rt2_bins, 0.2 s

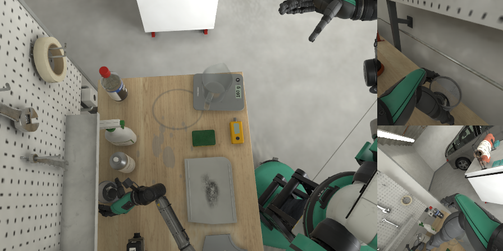R 524 -218 1417, 25 93 -25, 96 -28 -9, 96, tips 15 -12 123, 21 106 124, 4 106 125, -13 107 122, -28 104 102. L 676 496 968, 76 13 -64, 17 -98 0, 96, tips 15 12 123, 21 -105 125, 4 -106 126, -12 -107 121, -28 -103 103. Camera 448 300 2047, 16 -18 -97, -75 -66 0

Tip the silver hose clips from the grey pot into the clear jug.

0 128 128 128 128 128 128 0 128 128 128 128 128 128 128 128 128 128 128 128 128 128 128 129 128 126 128 128 128 0 128 128 128 128 128 128 128 128 128 128 128 128 128 128 128
